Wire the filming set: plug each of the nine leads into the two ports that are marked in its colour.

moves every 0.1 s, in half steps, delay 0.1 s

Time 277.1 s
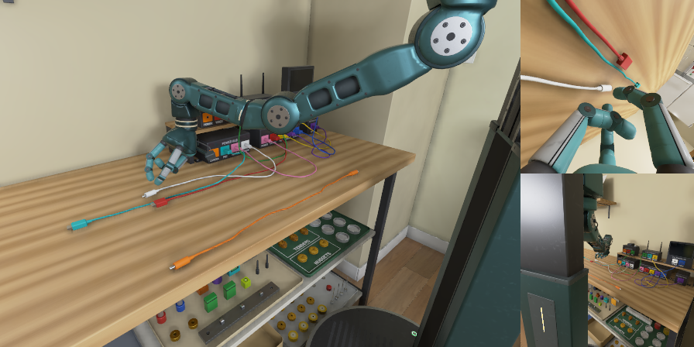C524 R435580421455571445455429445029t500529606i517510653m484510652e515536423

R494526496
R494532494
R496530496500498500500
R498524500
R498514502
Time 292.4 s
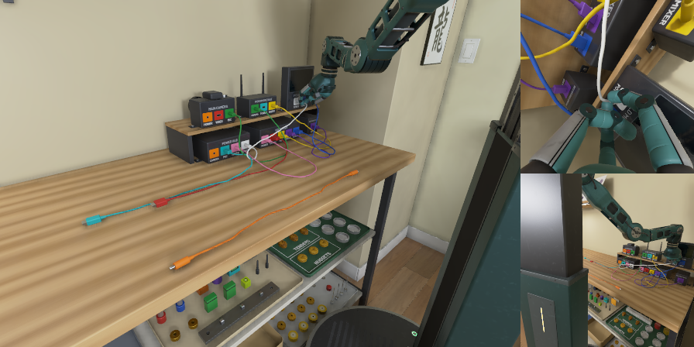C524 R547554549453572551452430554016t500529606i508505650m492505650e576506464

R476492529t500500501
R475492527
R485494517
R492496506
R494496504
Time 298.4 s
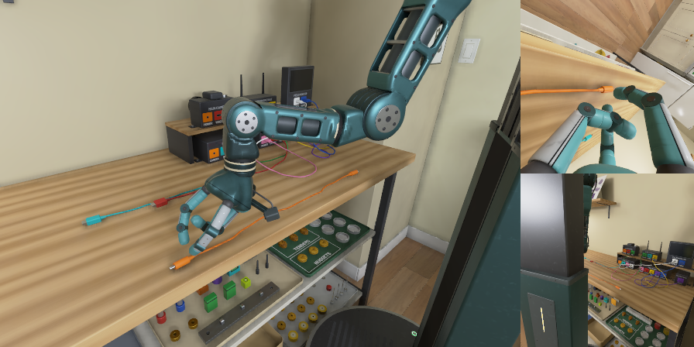C524 R472581356447571454447430453030t500530607i517510652m482510652e557529392

hold
R494510500500496500500
R490522499500492500500
R490526499
R494526498500496500500
R498520498
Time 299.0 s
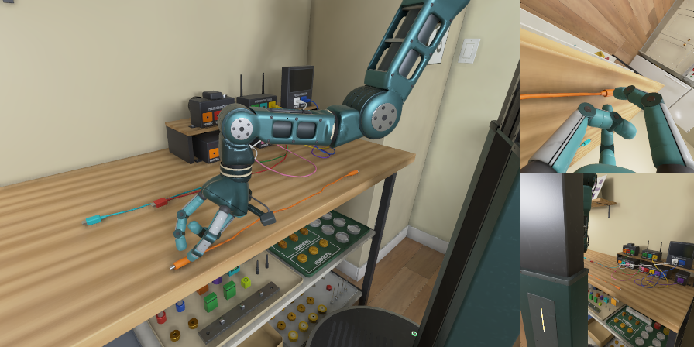C524 R471585356448571452448430451030t500530607i517510652m482510652e555529392

R498514500
hold
hold
hold
Ri491495501m509495501
Ri483490493m517490493
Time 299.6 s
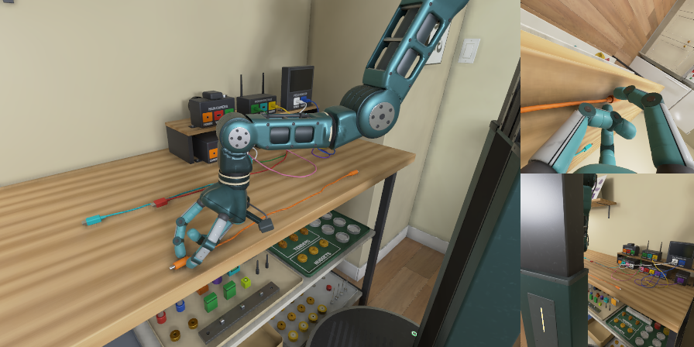C524 R470588356449571451449429451030t500530607i517510652m482510652e554528392

Ri481489489m518490491
R502504500i482490488m519489487
Rm519489487
hold
hold
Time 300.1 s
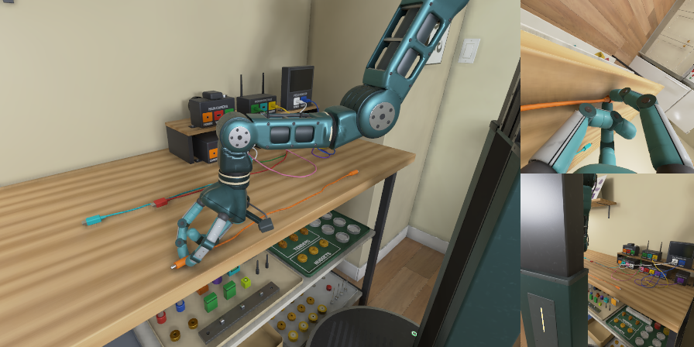C524 R470588356449571451449429451020t500530607i511507651m489506651e554528392

Rt500500499
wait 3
R495478518500508500500
R488454541500520500500
R480444573500538500500
R482452603500552498500
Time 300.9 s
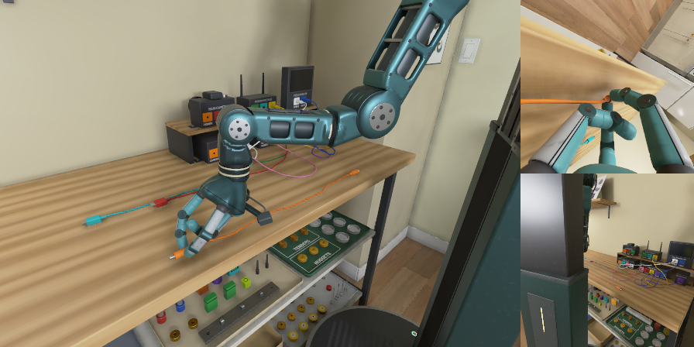C524 R469583360445571455446429454020t500529606i511507651m489506651e555529393

R487464623500560498500
R491474629500562498500
R499482632502564500500
R505488632502564500500
R513494629502564500500
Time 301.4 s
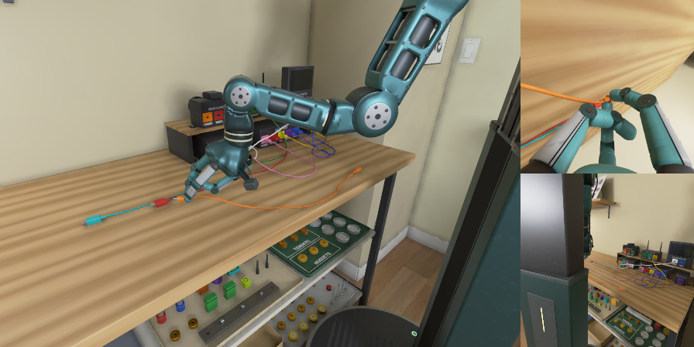C524 R465574392431572489429430488020t500530606i511507651m489506651e558530399

R519496629500564500500
R527500629500562500500
R531506629502562500500
R533512628502560502500
R531518627502556502500
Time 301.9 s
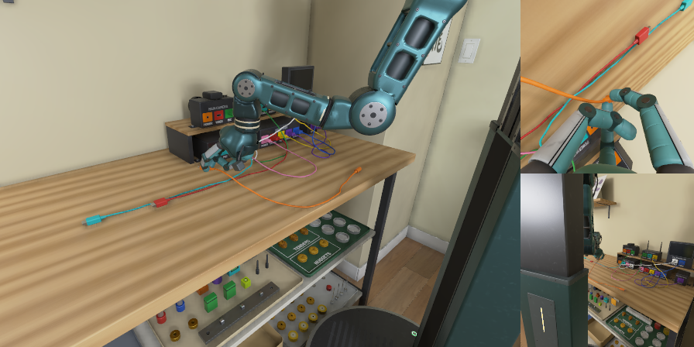C524 R471574428436572529434430529020t500529606i511507651m489506651e560530405

R522524617502548500500
R512526606502540500500
R496522582500526500500
R485514555500512500500
R486508531
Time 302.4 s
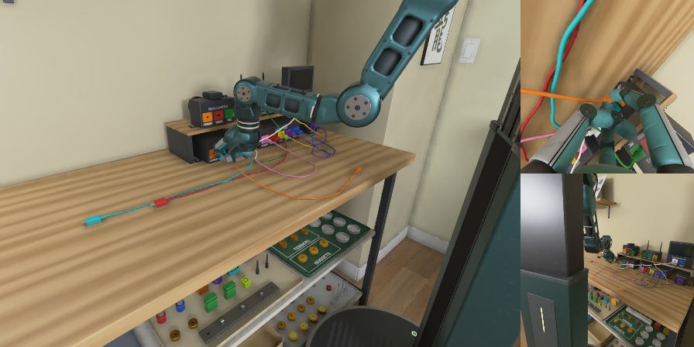C524 R475580458452571552451430552020t500530606i511507651m489506651e555528413

R493504514
hold
hold
hold
hold
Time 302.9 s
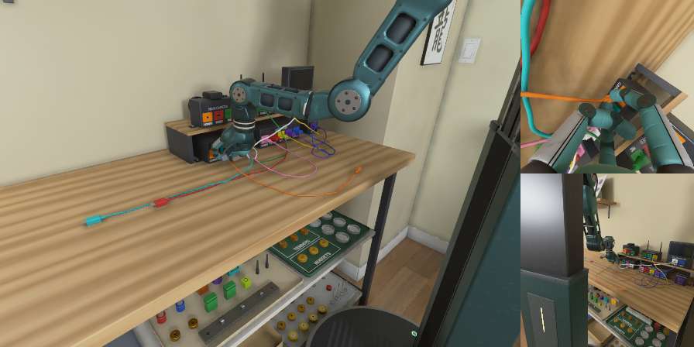C524 R473581463453571553452429552020t500529606i511507651m489506651e552526415

R496500506502500502500
R493500512504500504500
R491500513
R492498508
R492498506
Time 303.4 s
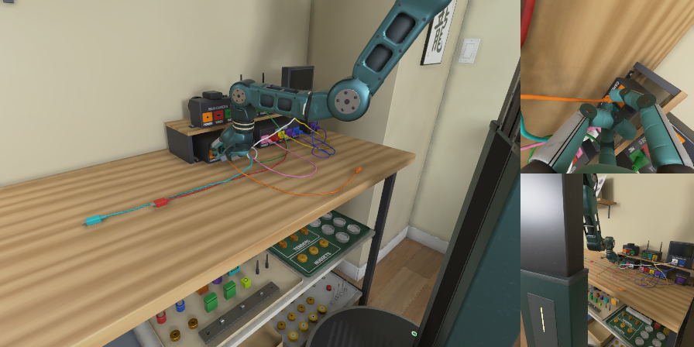C524 R472581464452569554453428551020t500530606i511507651m489506651e552526416

R494500506
R496500506
R496500504
hold
hold
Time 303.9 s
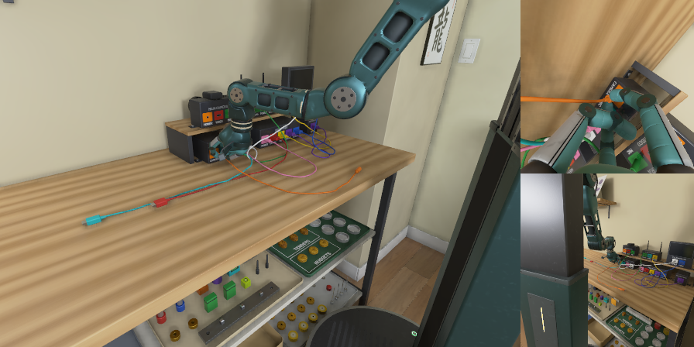C524 R471581466452569554453428551020t500529606i511507651m490506651e550525417

hold
R494500506502500502500
R493500510504498504500
R493500510504498504500
R491500511
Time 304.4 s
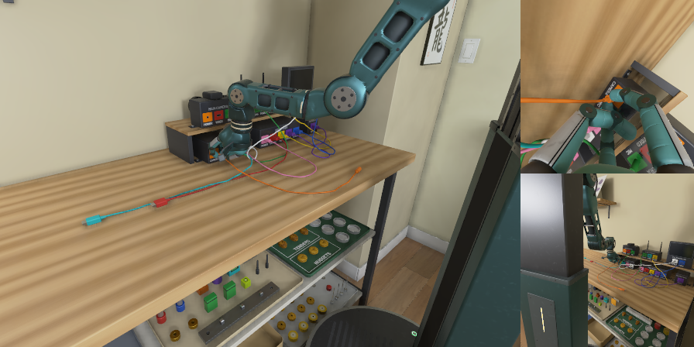C524 R470581466451568554454427549020t500530606i511507651m490506651e550525417

hold
hold
R496498504
R498498502
R498500502
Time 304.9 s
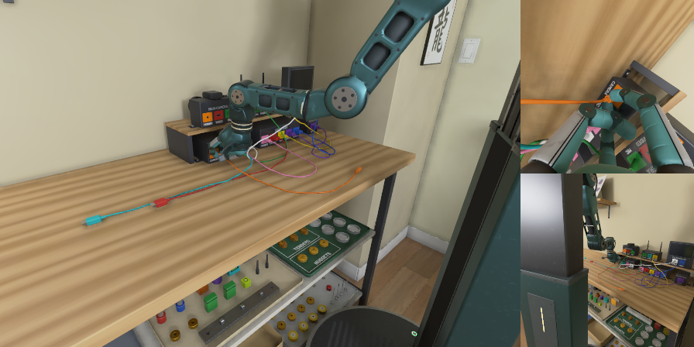C524 R470581467450567555454426549020t500529606i511507651m490506651e551525417

hold
R498500502
hold
Ri502501499m500500499
Ri507504500m493504500
R498500502t500500501i509505499m490506499
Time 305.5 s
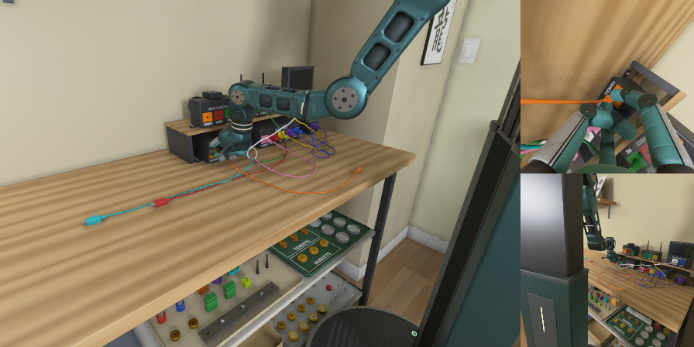C524 R470581466450567555454426549022t500530606i513507651m489506651e551525417

Rm490506500
Ri500500501m499501501
Ri496498502m504498502
Ri495497502m506497502
Ri496498501
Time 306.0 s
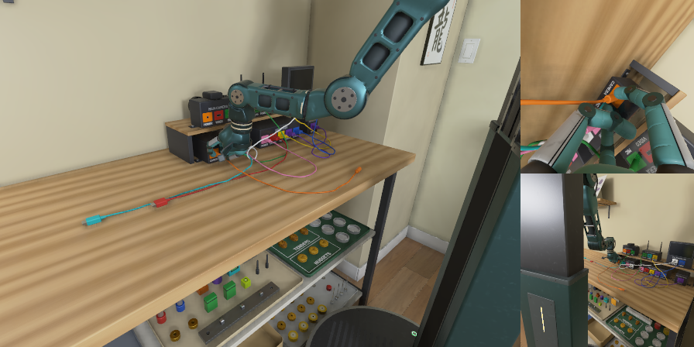C524 R470581467450567555454426549030t500530607i517510652m483510652e551525417

hold
hold
R506502492496502498500
R511502483494502496500
R511502485494502496500
R508500492
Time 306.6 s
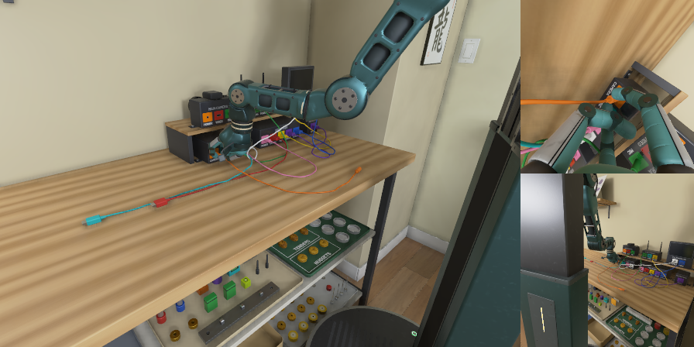C524 R471581465451569554454428551025t500529607i514508653m486508653e551526416

hold
hold
hold
hold
Ri491495499m509495499
Ri482490490m518490490
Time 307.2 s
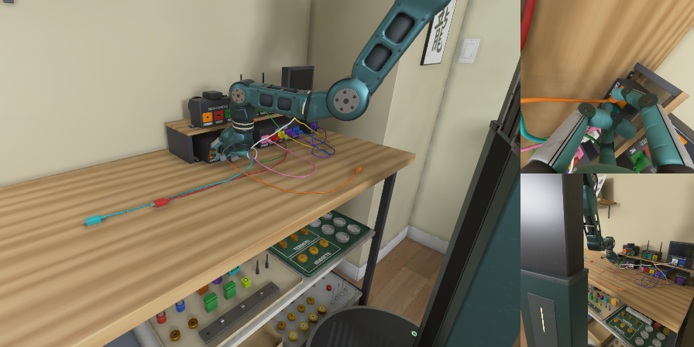C524 R472581464452570553453429552025t500530607i514508653m486508653e552526416

hold
Ri482490488m518490488
Ri481489487m519489487
hold
Rt500500499
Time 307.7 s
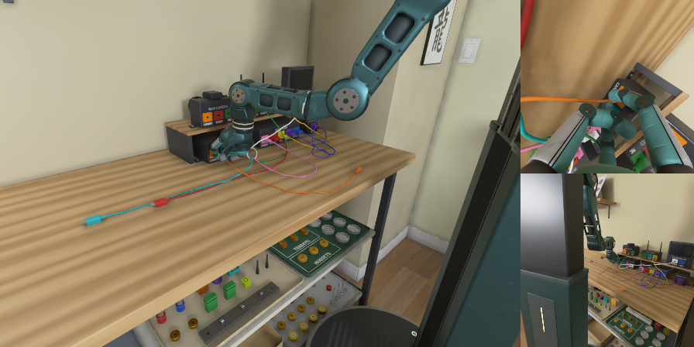C524 R472581464452570553453429552018t500529607i510506652m490506652e552526416

hold
Rt500500499
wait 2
R500500500
R498500502
R492500508
R489498513
R483494519500500500500
